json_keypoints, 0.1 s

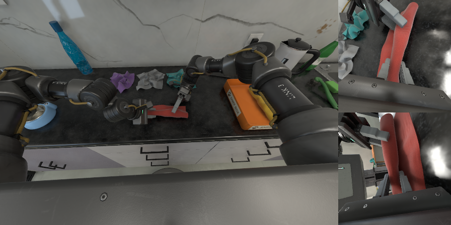R 458 -47 34, -76 50 -42, 48 0 -88, 26. L 451 62 34, 43 -50 -75, -87 0 -49, 27. Base. Head -3 56. Camera 121 -4 522, 56 -3 -83, -5 -100 0
{"right": {"points": [548.6, -106.6, 84.5, 446.5, -46.5, 54.4, 468.9, -46.6, 13.8]}, "left": {"points": [399.7, 122.0, 124.4, 430.6, 62.2, 22.4, 471.1, 62.0, 45.4]}, "base": [0.0, 0.0, 0.000], "head": [-0.054, 0.979]}

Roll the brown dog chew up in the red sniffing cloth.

{"right": {"points": [547.8, -106.5, 86.3, 442.5, -46.5, 62.0, 471.3, -46.4, 10.0]}, "left": {"points": [399.7, 121.9, 124.4, 432.4, 62.0, 23.4, 469.5, 62.0, 44.4]}}
